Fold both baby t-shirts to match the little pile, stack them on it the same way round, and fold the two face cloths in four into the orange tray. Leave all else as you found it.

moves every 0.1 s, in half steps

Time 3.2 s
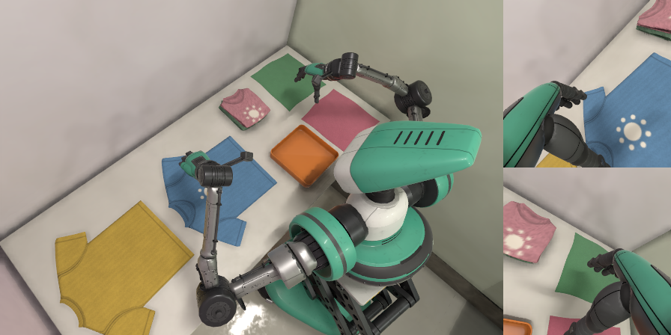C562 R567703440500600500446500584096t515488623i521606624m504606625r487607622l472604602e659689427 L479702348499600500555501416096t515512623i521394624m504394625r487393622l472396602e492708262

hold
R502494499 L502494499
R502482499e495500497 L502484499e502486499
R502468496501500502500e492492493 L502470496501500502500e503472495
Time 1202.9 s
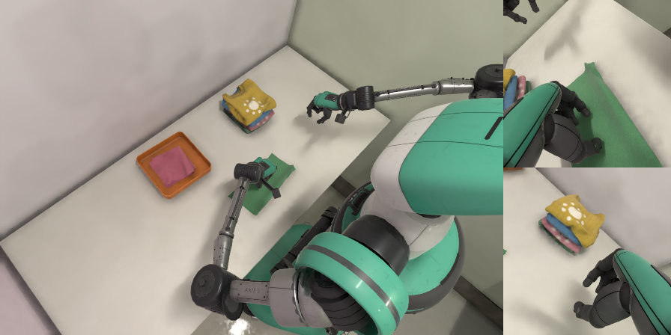C562 R575714416496600503423495563014t515527625i515567625m506543574r490540566l479539560e677638393 L530742364499600499435499424021t515478625i515428625m507457574r490460566l479461560e493686267

hold
L500502500500502500500
hold
hold
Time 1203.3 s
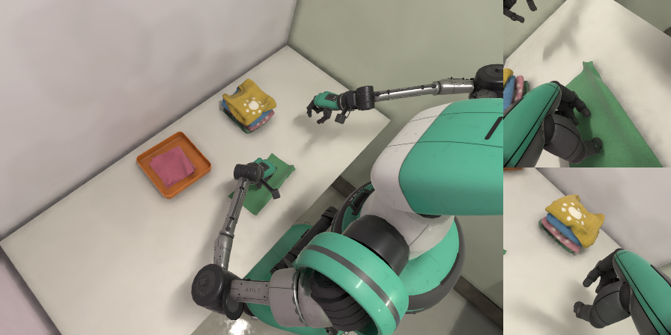C562 R575714416496600503423495563014t515527625i515567625m506543574r490540566l479539560e677638393 L530743364499600499435498424021t515478625i515428625m507457574r490460566l479461560e494686267

hold
L499502499
L499506499
L500508500
L500508500
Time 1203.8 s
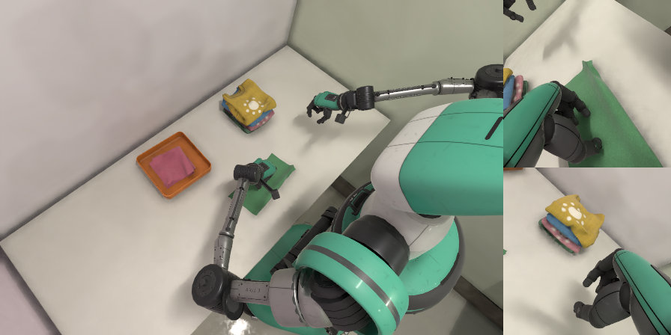C562 R575714416496600503423495563014t515527625i515567625m506543574r490540566l479539560e677638393 L530743364499600499435499424021t515479625i515429625m507457574r490460566l479461560e494687267

hold
L499508499
hold
Li499499501
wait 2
Lt500494500i500504500
L499508499i500506500
Lt500494500
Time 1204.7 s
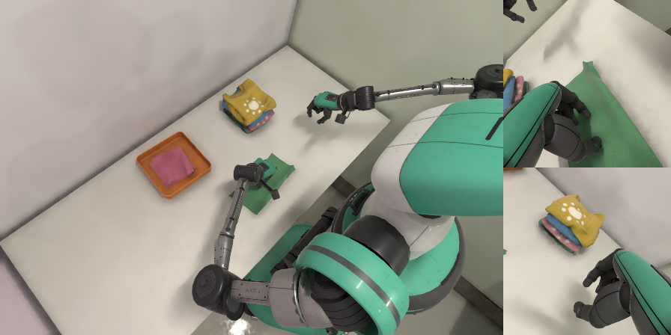C562 R575714416496600503423495563014t515527625i515567625m506543574r490540566l479539560e677638393 L530743364500600500435500424016t515475625i515431626m507457574r490460566l479461560e494687267

Lt500495500i500506500
L497506497t500495500i501506500
Lt500495500i501506500
L497508497t500495500i501507500
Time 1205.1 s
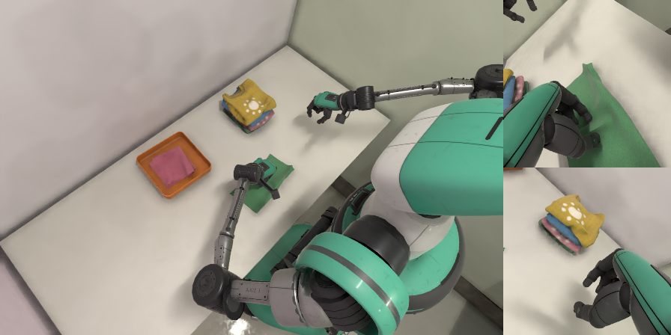C562 R575714416496600503423495563014t515527625i515567625m506543574r490540566l479539560e677638393 L530743364499600500435499424008t515470625i515437626m507457574r490460566l479461560e494687267

Lt500495500i501507500
L499508496t500494500i501507500
Lt500494500i501507500
L499508496t500493499
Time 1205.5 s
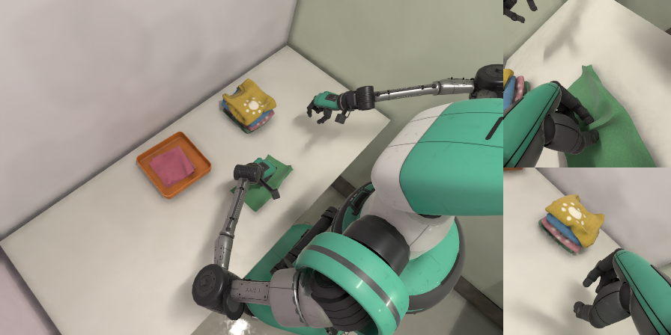C562 R575714416496600503423495563014t515527625i515567625m506543574r490540566l479539560e677638393 L530743364499600500435499424001t515466625i516442627m507457574r490460566l479461560e494687267

Lt500492499i500503499
Lt501490497i502512496
Lt502478492i504524491m500500498r500499498l500500498
Lt504467485i507534483m500500497r500500497l501500497
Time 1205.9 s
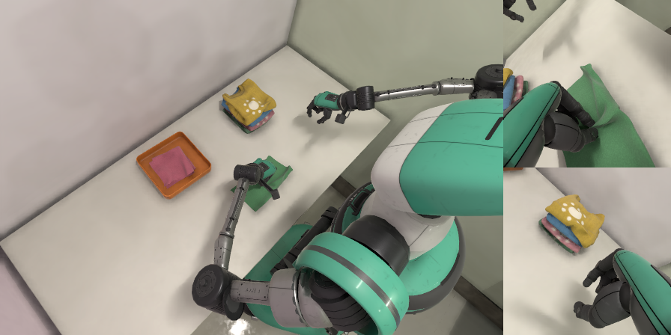C562 R575714416496600503423495563014t515527625i515567625m506543574r490540566l479539560e677638393 L530743364499600499435499424000t515463625i517448626m507457574r490460566l478461559e494687267

Lt504466484i507533482m500500497
Li507533482m500500497r500500497l501499497
Lm500500497r500500497
Lm500500497l500500498
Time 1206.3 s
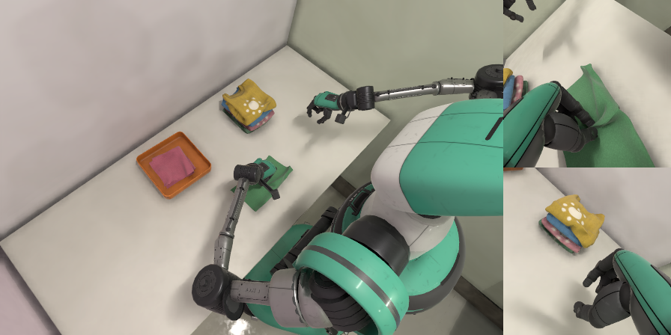C562 R575714416496600503423495563014t515527625i515567625m506543574r490540566l479539560e677638393 L530743364499600499435499424000t515462625i516447626m507456570r490460562l479460556e494687267

Lm500500497r500500497l500500498
Lm500500497l500500498
Lm500500497r500499497l500499498
Lm500500497l500499498
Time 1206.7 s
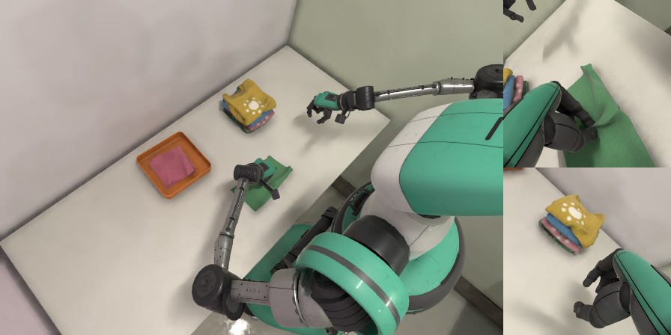C562 R575714416496600503423495563014t515527625i515567625m506543574r490540566l479539560e677638393 L530743364499600499435499424000t515462625i516447626m507456566r491460559l479460553e494687267

Lr499499498
Lm500499498
Lr499499499l500499499
Lm500499499
Lr500499499
Lr500498499
hold
L500508500
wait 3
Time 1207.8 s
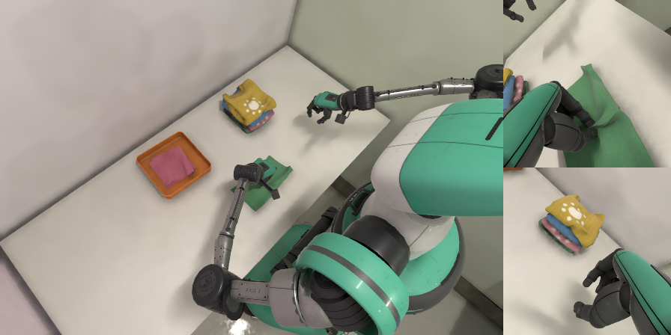C562 R575714416496600503423495563014t515527625i515567625m506543574r490540566l479539560e677638393 L530743364499600499435499424000t515462625i516447626m507455563r490457556l478458551e494687267

L500498500
L499494499
L499484499
L499476499500498500500
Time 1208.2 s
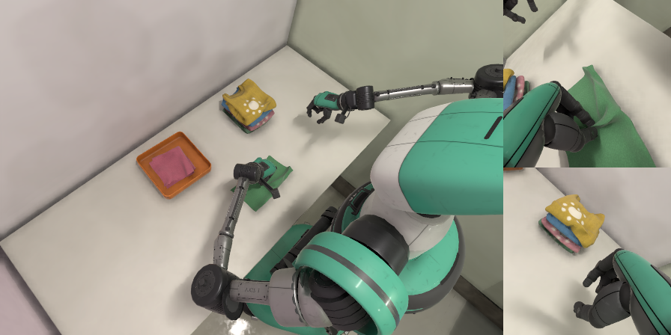C562 R575714416496600503423495563014t515527625i515567625m506543574r490540566l479539560e677638393 L530741364499600499435499424000t515462625i516447626m507455563r490457556l478458551e493686267

L501466499
L501464499
L500464500
L499464499
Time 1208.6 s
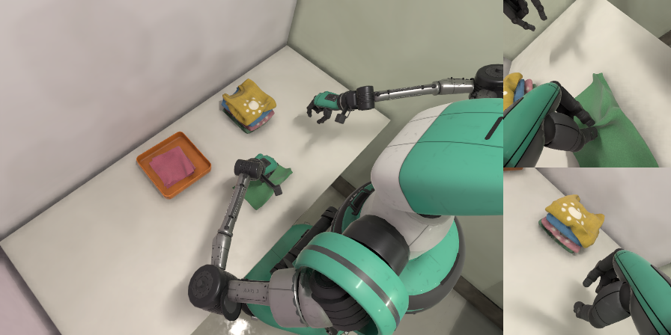C562 R575714416496600503423495563014t515527625i515567625m506543574r490540566l479539560e677638393 L530734364499600499435498424000t515462625i516447626m507455563r490457556l478458551e492685267

L497462500
L497460500
L497462500497500500500
L496460501
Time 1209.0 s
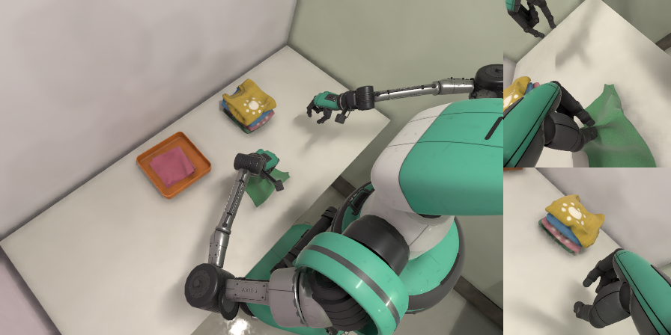C562 R575714416496600503423495563014t515527625i515567625m506543574r490540566l479539560e677638393 L529726363499600498435498424000t515462625i516447626m507455563r490457556l478458551e490682267

L494460503
L493462502
L493464502
L492464500
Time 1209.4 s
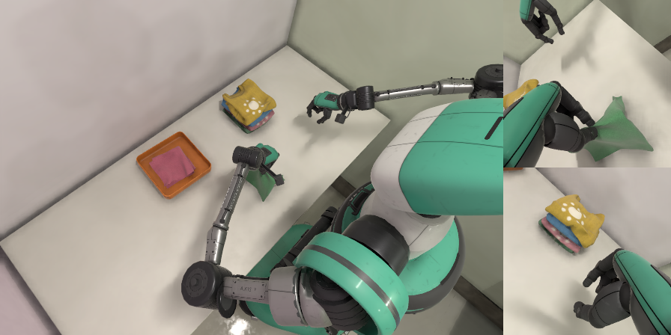C562 R575714416496600503423495563014t515527625i515567625m506543574r490540566l479539560e677638393 L528719364499600498435498424000t515462625i516447626m507455563r490457556l478458551e489680268

L492466500
L490468502
L489472500501494499500
L486474500501486499500
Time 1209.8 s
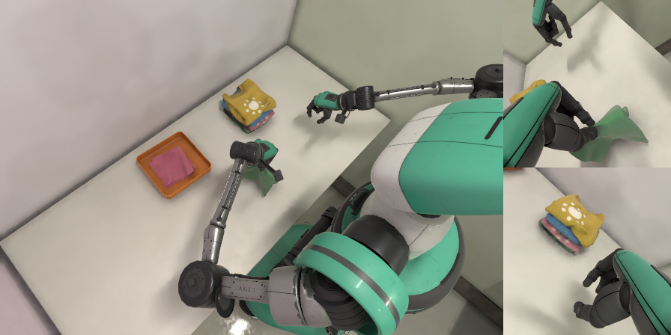C562 R575714416496600503423495563014t515527625i515567625m506543574r490540566l479539560e677638393 L526712364499600499438499422000t515462625i516447626m507455563r490457556l478458551e487678268

L480478497503482500500
L476480493504480499500
L470480491503478497500
L467482491503478497500
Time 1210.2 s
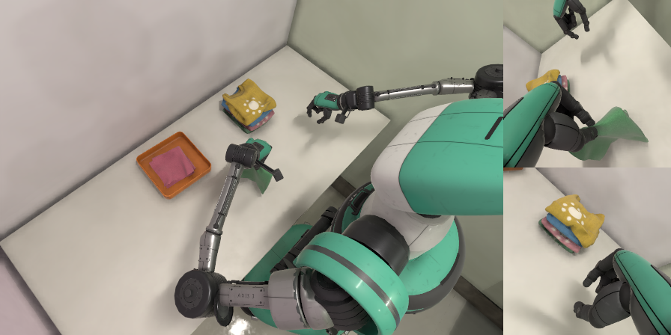C562 R575714416496600503423495563014t515527625i515567625m506543574r490540566l479539560e677638393 L521708363501600501450501414000t514462625i516447626m507455563r490457556l478458551e486676264

L467484491501480499500
L469488489501482499500
L474490492501484499500
L480492495503488500500
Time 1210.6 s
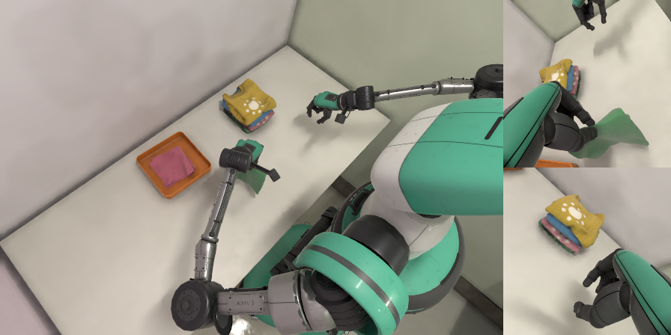C562 R575714416496600503423495563014t515527625i515567625m506543574r490540566l479539560e677638393 L515706361501600503461503408000t514462625i516447626m507455563r490457556l478458551e485674258

L489496495
L497498497500498500500
hold
hold
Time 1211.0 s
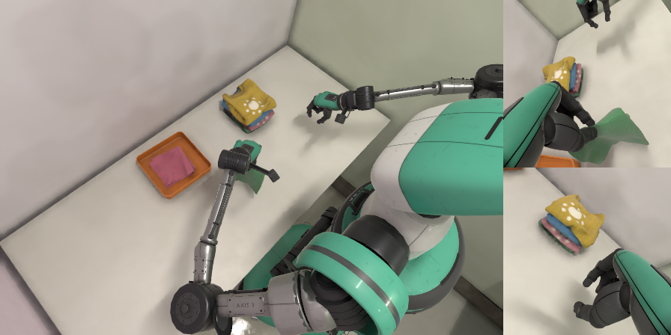C562 R575714416496600503423495563014t515527625i515567625m506543574r490540566l479539560e677638393 L514705360501600503462503407000t514462625i516447626m507455563r490457556l478458551e485674257

L500500500
hold
hold
hold
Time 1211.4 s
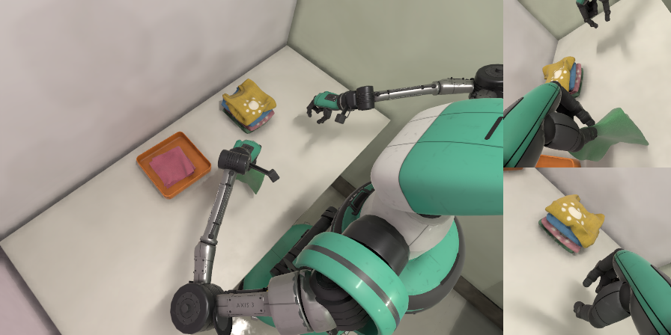C562 R575714416496600503423495563014t515527625i515567625m506543574r490540566l479539560e677638393 L514705360501600503462503408000t514462625i516447626m507455563r490457556l478458551e485674257

hold
L494500497500496500500
L487498496501490499500
L480498492503486500500
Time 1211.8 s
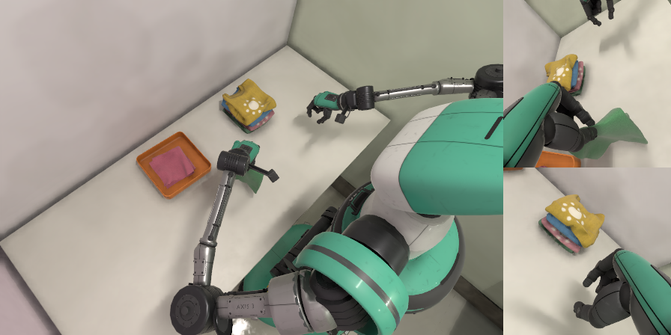C562 R575714416496600503423495563014t515527625i515567625m506543574r490540566l479539560e677638393 L512705360502600503466504406000t514462625i516447626m507455563r490457556l478458551e485674256

L476498490503482500500
L472498489501480501500
L469498489500478500500
L469496489503476500500
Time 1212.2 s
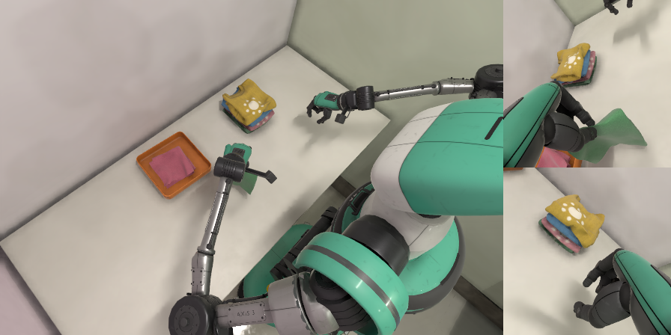C562 R575714416496600503423495563014t515527625i515567625m506543574r490540566l479539560e677638393 L506705358501600505480505402000t514462625i516447626m507455563r490457556l478458551e485673251

L467498491503474500500
L469498489503476500500
L470498491501476499500
L470498491503476500500
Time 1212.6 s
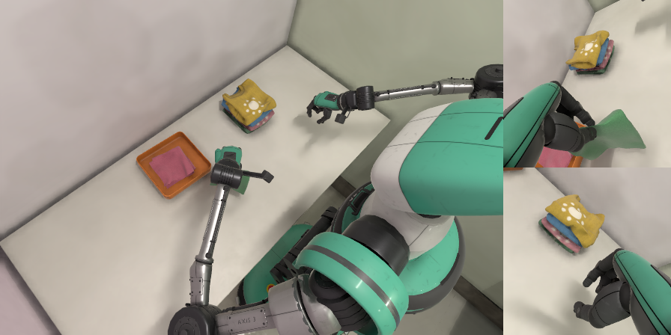C562 R575714416496600503423495563014t515527625i515567625m506543574r490540566l479539560e677638393 L500704356500600507498507400000t513462625i516447626m507455563r490457556l478458551e485672246

L470500491501476501500
L472500492501476501500e498490484
L473498493503476500500
L473498493503476500500
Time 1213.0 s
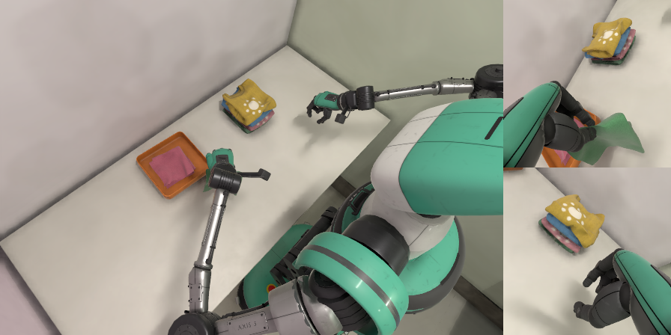C562 R575714416496600503423495563014t515527625i515567625m506543574r490540566l479539560e677638393 L494704354499600509514509401000t513462624i516447626m507455563r490457556l478458551e485670243

L473500493501476501500
L473500493501476501500
L473500493501476501500
L473500493501476501500
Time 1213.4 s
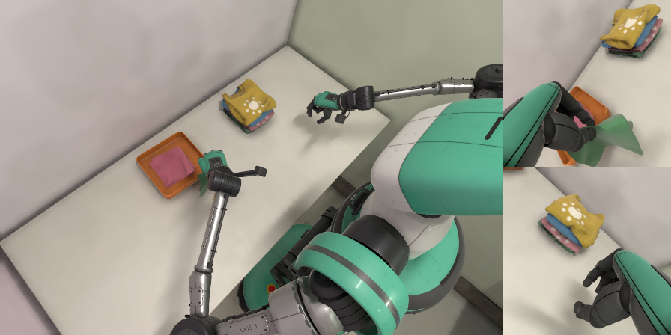C562 R575714416496600503423495563014t515527625i515567625m506543574r490540566l479539560e677638393 L488704352497600509531510405000t512461624i516447626m507455563r490457556l478458551e486670241

L474500495501478501500
L477502495501478501500
L476502496501476501500
L476502496501476501500
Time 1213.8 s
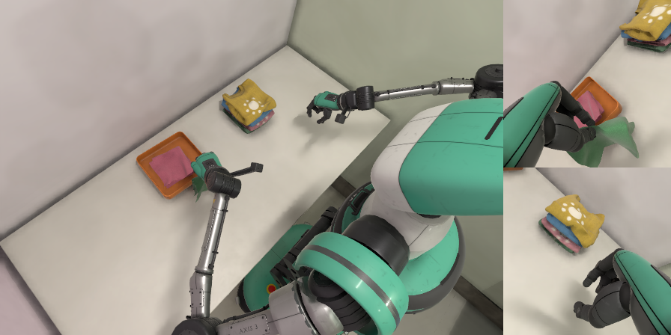C562 R575714416496600503423495563014t515527625i515567625m506543574r490540566l479539560e677638393 L483705351494599510546511412000t512461624i516447626m507455563r490457556l478458551e486671241

L476500496501476501500
L476500496501476501500
L476502496501476501500
L479502496501478501500
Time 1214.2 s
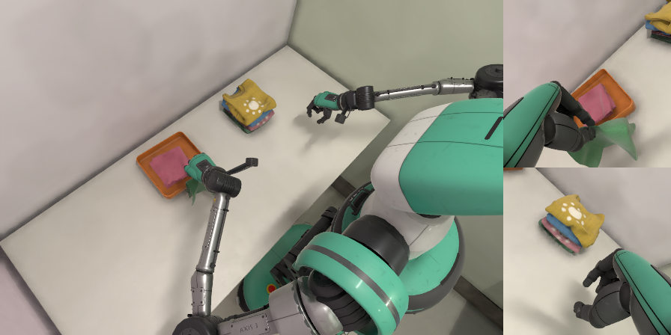C562 R575714416496600503423495563014t515527625i515567625m506543574r490540566l479539560e677638393 L478705350492599510560513421000t512461624i516447626m507455563r490457556l478458551e487672241

L483502497501480501500
L487502499501484501500
L489502500501488501500
hold
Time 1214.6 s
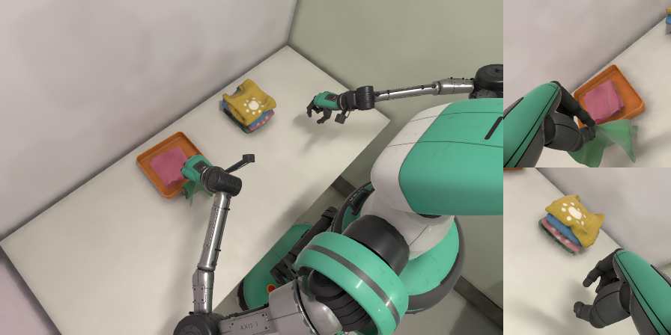C562 R575714416496600503423495563014t515527625i515567625m506543574r490540566l479539560e677638393 L475706350491599510568514428000t512461624i516447626m507455563r490457556l478458551e487674243

hold
hold
hold
hold
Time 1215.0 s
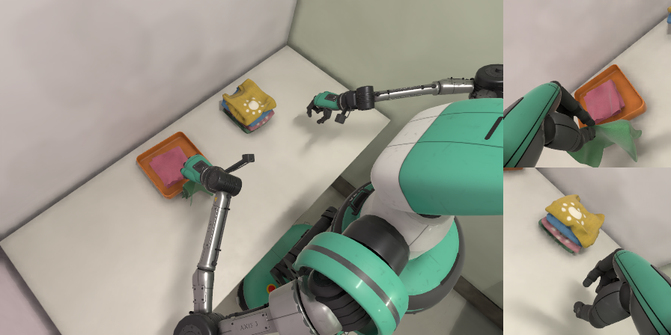C562 R575714416496600503423495563014t515527625i515567625m506543574r490540566l479539560e677638393 L475706350490599510568514428000t512461624i516447626m507455563r490457556l478458551e487674243

hold
hold
hold
hold
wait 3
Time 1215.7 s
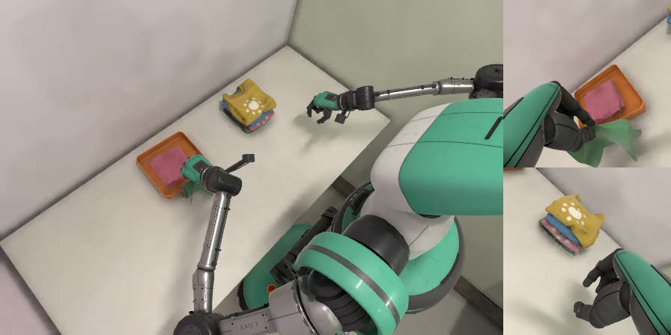C562 R575714416496600503423495563014t515527625i515567625m506543574r490540566l479539560e677638393 L476706350490599510568514428000t512461624i516447626m507455563r490457556l478458551e487674243

L496502501500496500500
L492506506500494500500
L489510511499492499500
L485512513499490499500
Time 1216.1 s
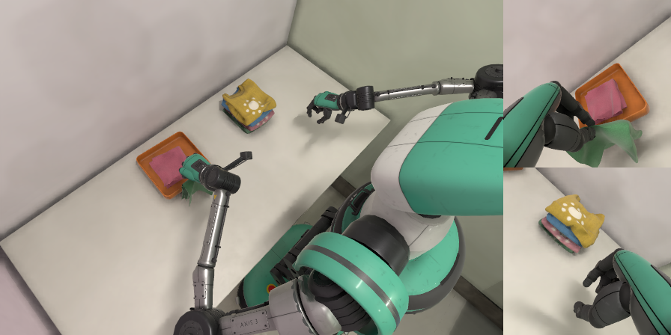C562 R575714416496600503423495563014t515527625i515567625m506543574r490540566l479539560e677638393 L474707351491599509571513431000t512461624i516447626m507455563r490457556l478458551e487675245

L482512516500488500500
L480510517500488503500
L481508520500492503500
L479506522501496501500
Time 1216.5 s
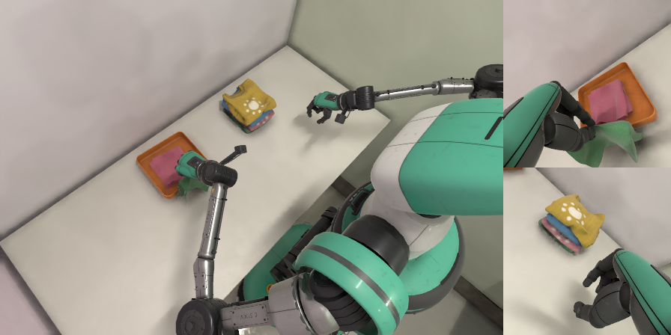C562 R575714416496600503423495563014t515527625i515567625m506543574r490540566l479539560e677638393 L470709355489599509575514436000t512461624i516447626m507455563r490457556l478458551e488678250

L481504523501498501500
L481504523503498503500
L481504523503498503500
L478504523
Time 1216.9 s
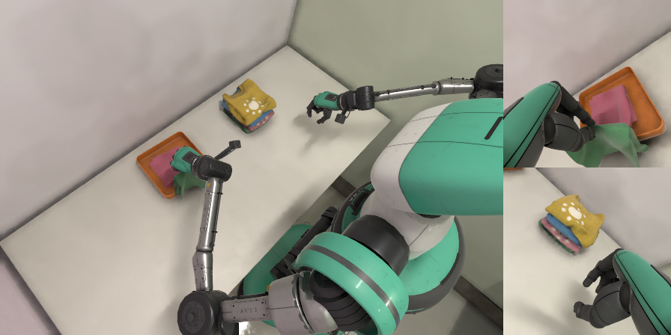C562 R575714416496600503423495563014t515527625i515567625m506543574r490540566l479539560e677638393 L465710360488599510576516437000t512461624i516447626m507455563r490457556l478458551e488679254

L481504523501498501500e497498520
L481504523503498503500
L481506523
L482508522503500503500
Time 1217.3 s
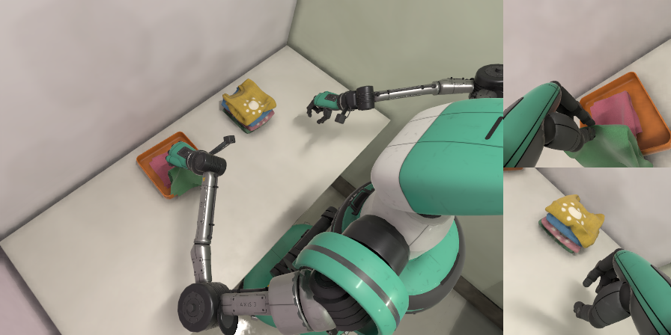C562 R575714416496600503423495563014t515527625i515567625m506543574r490540566l479539560e677638393 L461712364487599511577517438000t512461624i516447626m507455563r490457556l478458551e488679258

L482510522
L482510522503500503500
L481512520503500503500
L481512520503500503500
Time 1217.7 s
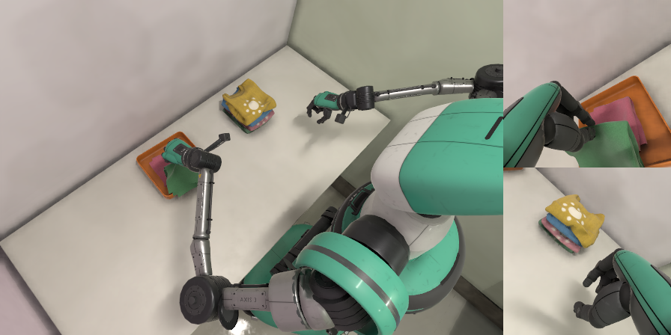C562 R575714416496600503423495563014t515527625i515567625m506543574r490540566l479539560e677638393 L457714369485598512576519438000t512461624i516447626m507455563r490457556l478458551e488680262

L482512522501500504500
L482512522501500504500
L483514520503500503500
L482514519503500503500
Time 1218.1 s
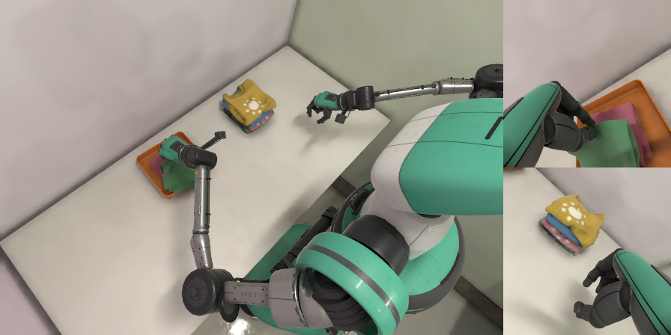C562 R575714416496600503423495563014t515527625i515567625m506543574r490540566l479539560e677638393 L453717373483598513576522438000t512461624i516447626m507455563r490457556l478458551e489681266

L483512517503500503500
L486510517
L489508514501500501500
L493506510501500501500
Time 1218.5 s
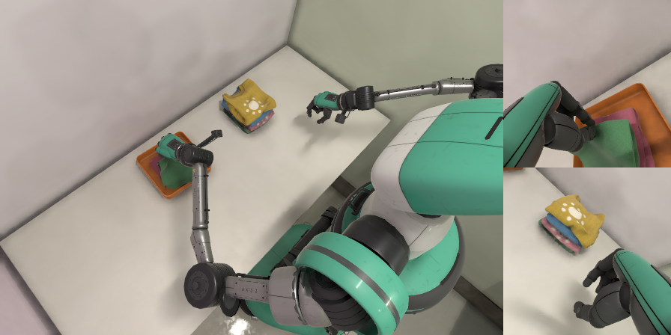C562 R575714416496600503423495563014t515527625i515567625m506543574r490540566l479539560e677638393 L450719376482597514575523438000t512461624i516447626m507455563r490457556l478458551e490681269

L496504504
L499502501501500501500
hold
hold
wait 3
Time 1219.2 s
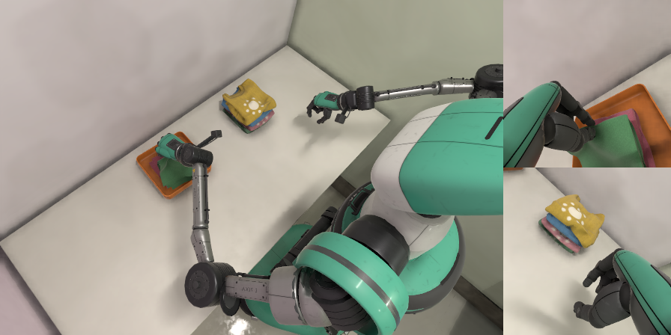C562 R575714416496600503423495563014t515527625i515567625m506543574r490540566l479539560e677638393 L450720377481597515575524439000t512461624i516447626m507455563r490457556l478458551e490682270

L497500503
L494504506
L493506507500502500500
L493508510
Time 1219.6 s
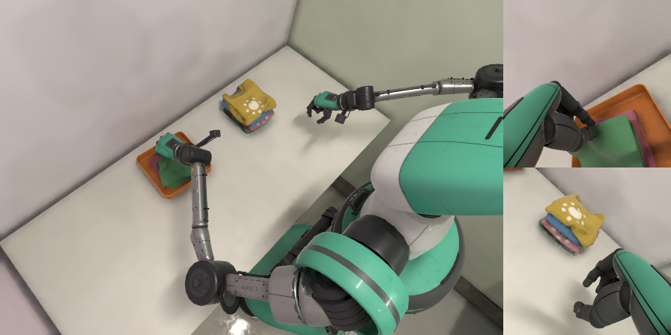C562 R575714416496600503423495563014t515527625i515567625m506543574r490540566l479539560e677638393 L448720378481597515575524438000t512461624i516447626m507455563r490457556l478458551e490682270

L490510513
L490512513500502500500
L489512511
L490512513501502501500
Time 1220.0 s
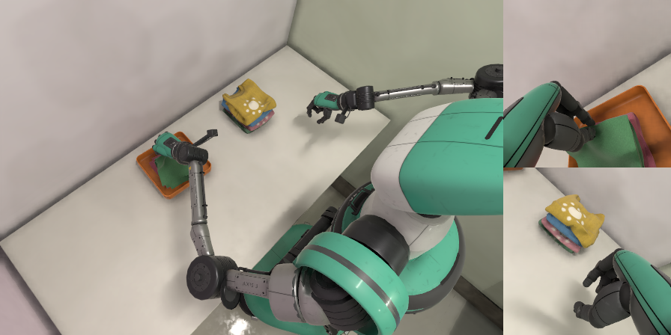C562 R575714416496600503423495563014t515527625i515567625m506543574r490540566l479539560e677638393 L446723380482597515574524437000t512461624i516447626m507455563r490457556l478458551e491682273

L489514511501502501500
L489514511
L489514511500502500500
L492514511
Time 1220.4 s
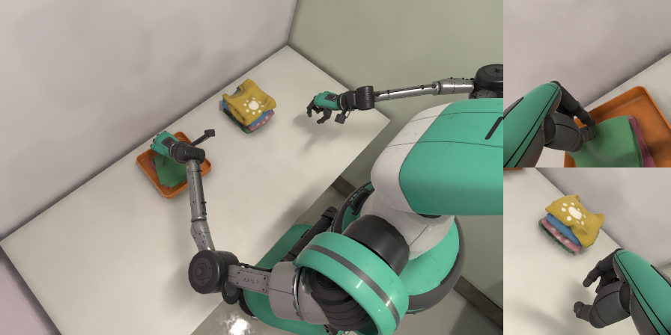C562 R575714416496600503423495563014t515527625i515567625m506543574r490540566l479539560e677638393 L444726383482597516573524436000t512461624i516447626m507455563r490457556l478458551e491682276

L492514509500502500500
L492514509
L490516510
L490516510
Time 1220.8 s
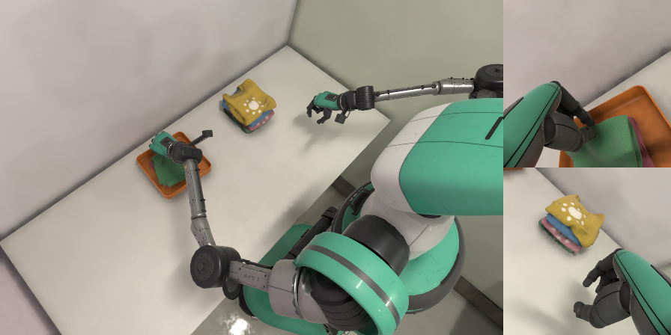C562 R575714416496600503423495563014t515527625i515567625m506543574r490540566l479539560e677638393 L442730385482597516573524435000t512461624i516447626m507455563r490457556l478458551e492682279

L492518509501502501500
L494518509
L494518506
L494514506
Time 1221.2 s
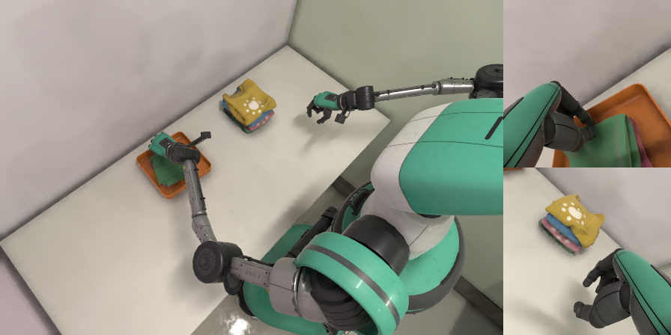C562 R575714416496600503423495563014t515527625i515567625m506543574r490540566l479539560e677638393 L441733386482597516572525435000t512461624i516447626m507455563r490457556l478458551e493682282

L494512506e499494510
L496508504
L497504500
hold
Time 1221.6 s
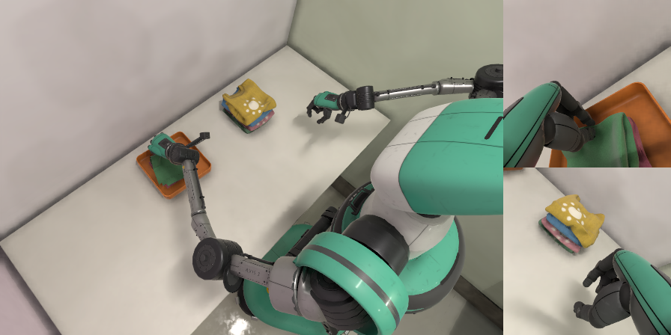C562 R575714416496600503423495563014t515527625i515567625m506543574r490540566l479539560e677638393 L440735387482597516572525435000t512461624i516447626m507455563r490457556l478458551e493681283

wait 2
L500500500
hold
L501502501
L503504503499502499500
L501506504
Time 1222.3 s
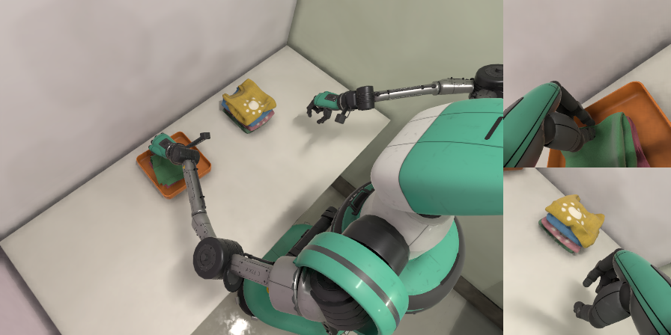C562 R575714416496600503423495563014t515527625i515567625m506543574r490540566l479539560e677638393 L440736387482597516571524434000t512461624i516447626m507455563r490457556l478458551e494681284

L500504503
L501504501
L501504501
hold
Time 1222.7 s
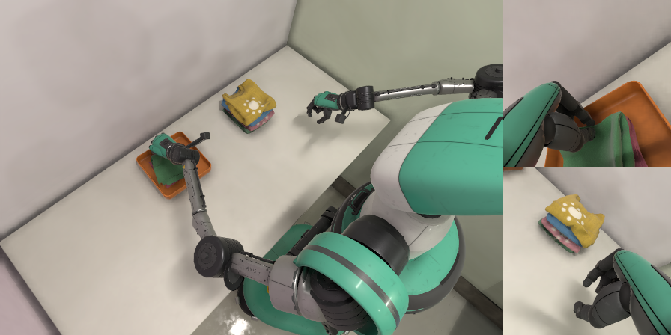C562 R575714416496600503423495563014t515527625i515567625m506543574r490540566l479539560e677638393 L440737388482597516571524434000t512461624i516447626m507455563r490457556l478458551e494681284

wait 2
Rt500503499i500498499 Lt507472487i506529485m500500501r500501501
Rt501507498i501493498m500500499r500500498l500500499 Lt505486494i503513494m500501505r500502504l501502502
Rt500502500i500498500m500501500r499500500l500500499 Lt504504499i499493500m500499507r500502507l500501504
Rt500506499i500495499m500500499r500500499 Lt503510500i498488499m500501509r500502508l500502505
Rt501510497i501491497m500500497r500500497l500500497 Lt502512501i496487499m500501507l500501504
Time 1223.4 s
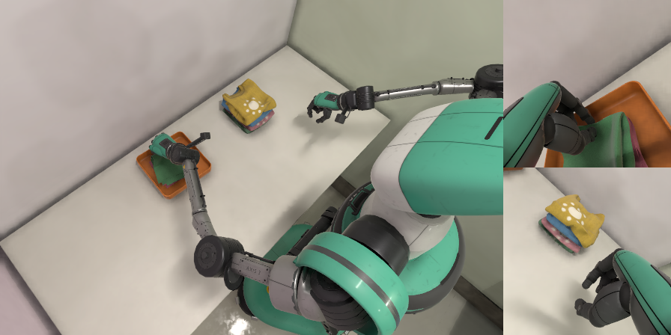C562 R575714416496600503423495563008t515531624i516564625m506543573r490540566l479539559e677638393 L440737388482597516571524434000t515463623i517443626m507455570r490459562l478460555e494681285

Rt500498501i500501501m500500501r500500501l500500501 Li498491499r500501503l500500502
Ri499504502 Lt500503500i499497500r500500502l501500502
Rr500500502l500500502
Lt500499500i500501501l500500502
